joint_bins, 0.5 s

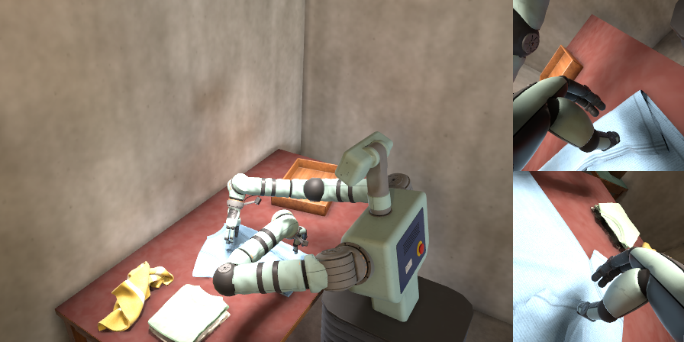R joints 87 12 -41 39 120 -98 -39, 597 58 67, -1 3 -100, -25 97 3, 34, tips 13 16 105, 18 62 105, 4 63 105. L joints 77 49 -64 132 87 -68 34, 354 -13 86, 4 -5 -100, -10 99 -5, 34, tips 13 -16 104, 18 -62 105, 4 -63 105. Torso joints 177. Base. Camera -288 1127 1151, 51 -70 -50, -82 -58 -2

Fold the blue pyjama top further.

128 128 128 128 128 128 128 107 128 128 128 128 128 128 128 128 128 112 121 146 130 150 108 113 108 128 128 128 128 128 128 128 128 128 128 128 128 128
